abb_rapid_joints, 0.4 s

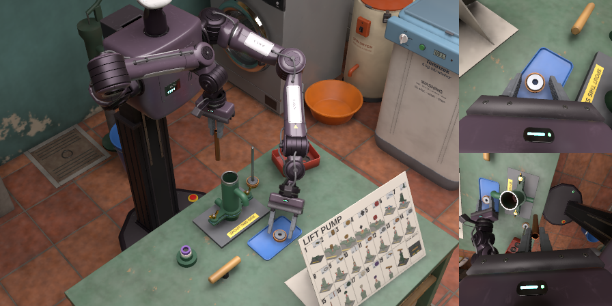R joints 141 24 -110 125 -65 39 -92, 346 -52 318, 0 0 -100, -97 -23 0, 15. L joints 75 21 -111 69 -17 9 -105, 607 -50 28, 28 -66 -70, -92 -39 0, 57. Torso joints 752. Base. Camera 1274 -976 1547, -48 51 -71, 74 67 -3
T_ROB_R: MoveAbsJ [141.2,24.1,-109.7,124.6,-65.0,39.2,-92.1], vmax, fine, tool0;
T_ROB_R: g_MoveTo 15.1;
T_ROB_L: MoveAbsJ [75.0,20.6,-110.6,68.9,-17.1,9.0,-105.4], vmax, fine, tool0;
T_ROB_L: g_MoveTo 57.4;
Set_torso [751.8];
Set_base [0.0,0.0,0.0];

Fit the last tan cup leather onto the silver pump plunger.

T_ROB_R: MoveAbsJ [141.2,24.1,-109.7,124.5,-65.1,39.2,-92.2], vmax, fine, tool0;
T_ROB_R: g_MoveTo 0.0;
T_ROB_L: MoveAbsJ [74.8,20.4,-110.6,68.4,-17.1,9.1,-105.4], vmax, fine, tool0;
T_ROB_L: g_MoveTo 28.4;
